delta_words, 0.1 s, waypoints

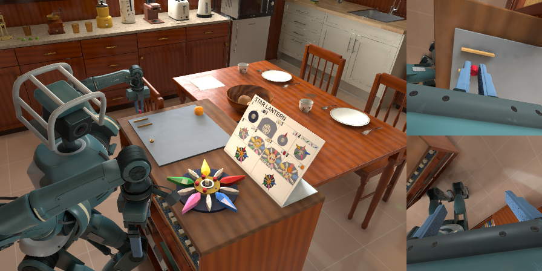R -133 632 530, 0 100 0, -1 0 -100, 110. L -312 828 1482, -1 100 0, 89 1 46, 15. Base. Camera 911, 1 55 83, 100 -2 0

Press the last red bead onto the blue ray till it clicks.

R right 0 L right 41 up 1 near 55 cw 15 close 15 B499500500
